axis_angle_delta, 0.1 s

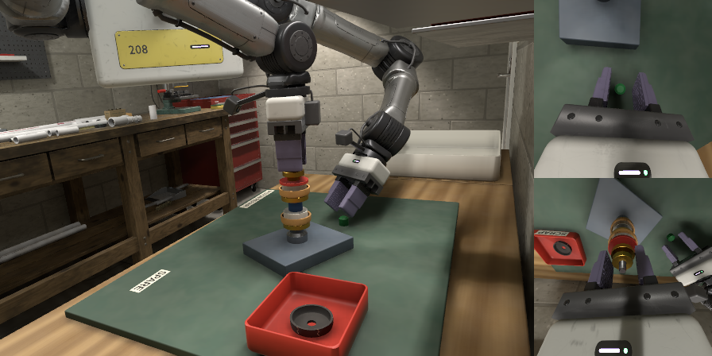R 358 129 175, 0 0 -100, -83 56 0, 36. L 292 257 56, 11 -70 -71, -99 -15 0, 35. Base. Camera 920 -123 306, -91 33 -25, 36 93 -8

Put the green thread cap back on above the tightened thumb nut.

right position: 0.0 0.0 0.0; rotation: -0.02 -0.02 1.00 19.5
left position: 0.0 0.0 -1.5; rotation: 0.52 -0.01 0.85 0.1; gripper: 2.4
base: 0.0 0.0 0.0
